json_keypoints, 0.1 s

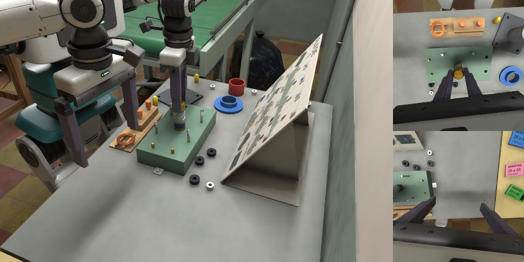R 439 -242 187, 0 0 -100, 0 -100 0, 128. L 427 17 131, 0 0 -100, -29 96 0, 31. Base. Camera 836 -555 577, -42 68 -61, 84 54 2
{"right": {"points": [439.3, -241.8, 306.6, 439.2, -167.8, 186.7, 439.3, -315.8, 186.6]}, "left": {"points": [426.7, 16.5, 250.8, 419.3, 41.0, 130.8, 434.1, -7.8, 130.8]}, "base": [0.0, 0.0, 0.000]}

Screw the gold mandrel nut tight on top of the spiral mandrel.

{"right": {"points": [439.3, -241.7, 306.9, 439.3, -167.7, 186.9, 439.3, -315.7, 186.9]}, "left": {"points": [426.5, 16.7, 251.0, 428.3, 26.6, 131.0, 424.8, 6.9, 131.0]}, "base": [-0.1, 0.0, 0.000]}
